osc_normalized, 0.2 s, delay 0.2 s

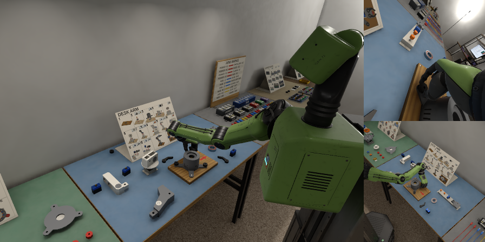R 395 -549 40, -13 15 -98, -72 -70 -1, 3, tips 3 34 124, 25 60 126, 7 44 70, -10 41 62. Base. Camera 312 532 826, 12 -88 -46, -98 -16 6

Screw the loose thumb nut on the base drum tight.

[0.000, 0.000, 0.000, 0.000, 0.000, 0.000, 1.00, 0.011, 0.003, -0.003, -0.006, 0.005, 0.000, 0.000, 0.000, 0.000, 0.000, 0.000, 0.000, 0.000, 0.000, 0.000]
